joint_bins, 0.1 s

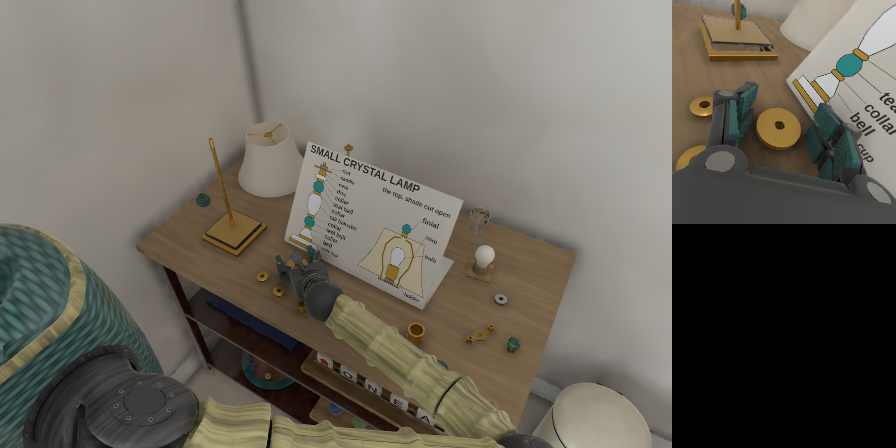R joints 60 57 90 130 14 25 53, 616 -20 31, 52 75 -42, 82 -57 0, 71. Torso joints 564. Base. Camera 30 -544 943, 58 40 -71, 54 -84 -3

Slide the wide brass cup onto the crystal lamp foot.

128 128 128 128 128 128 128 101 128 128 128 128
